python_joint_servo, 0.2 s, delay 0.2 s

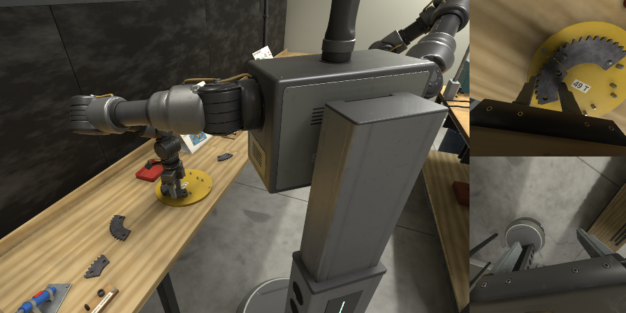R joints -40 130 15 133 -47 3 153, 368 -411 229, 0 0 -100, 0 -100 0, 110. L joints 78 62 -113 115 -61 -19 24, 373 407 45, 0 1 -100, 91 -42 0, 45. Torso joints 813. Base. Camera -453 357 712, 82 -20 -54, -25 -97 -3
right.servo_j([-0.699, 2.276, 0.260, 2.313, -0.818, 0.047, 2.676])
right.gripper.move(0.110)
left.servo_j([1.357, 1.083, -1.974, 2.011, -1.065, -0.338, 0.427])
left.gripper.move(0.045)
torso.move(0.813)
base.move(0.000, 0.000, 0.000)

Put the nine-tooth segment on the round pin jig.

right.servo_j([-0.700, 2.277, 0.261, 2.314, -0.818, 0.047, 2.678])
left.servo_j([1.315, 1.071, -1.977, 1.973, -1.021, -0.354, 0.390])
left.gripper.move(0.035)
